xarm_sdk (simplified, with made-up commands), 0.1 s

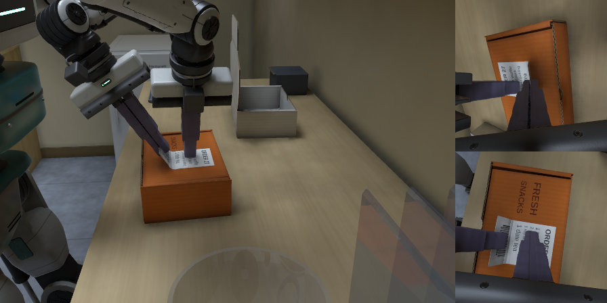R 454 -68 88, -7 34 -94, 99 15 -2, 0. L 403 -82 100, 52 7 -85, -84 -11 -52, 1. Base. Camera 503 -768 401, 3 91 -41, 100 -3 0
right.set_servo_cartesian([454.5, -68.0, 88.1, -178.7, -20.3, 98.0])
right.set_gripper_position(0)
left.set_servo_cartesian([402.8, -82.2, 100.3, -148.3, 0.3, -82.6])
left.set_gripper_position(5)
base.move(0.0, 0.0, 0.0)

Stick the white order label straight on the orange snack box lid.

right.set_servo_cartesian([451.1, -69.0, 77.5, -180.4, -20.0, 98.6])
left.set_servo_cartesian([407.7, -81.4, 104.0, -149.8, 0.0, -81.8])
left.set_gripper_position(116)
base.move(0.0, -0.1, 0.0)
